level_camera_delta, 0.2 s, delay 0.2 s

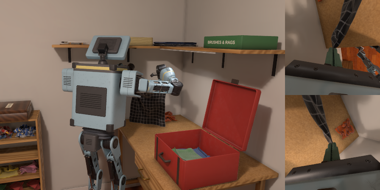R 173 410 2175, 4 94 33, 11 -33 94, 2. L -95 414 2203, 4 94 33, -10 33 -94, 2. Base. Camera 767, 0 21 98, 100 -2 0

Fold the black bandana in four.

R500500500500500500498 L500500500500500500502 B500500500
